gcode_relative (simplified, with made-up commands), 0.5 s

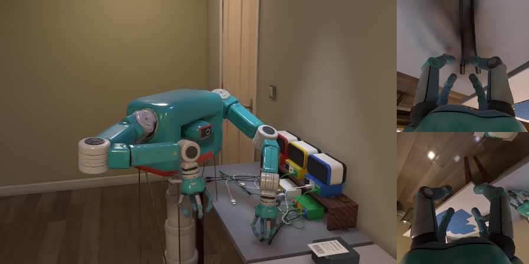R 348 -332 215, 16 2 -99, 62 78 12, 55, tips 0 -34 123, 34 0 123, 0 34 123, -34 0 123. L 458 -41 26, -1 -11 -99, 77 64 -8, 39, tips 0 26 123, 26 0 123, 0 -27 123, -27 0 123. Base. Camera 1029 -1261 816, -56 78 -27, 81 58 -1

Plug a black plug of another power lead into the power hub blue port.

T2 G91 G1 X0.2 Y0.1 Z-13.4 A0.0 B0.0 C0.0 S20.9
T2 M100 (thumb) 0.0 -8.3 0.0
T2 M100 (index) -9.1 0.0 0.1
T2 M100 (middle) 0.0 9.3 0.1
T2 M100 (ring) 8.3 0.0 0.1
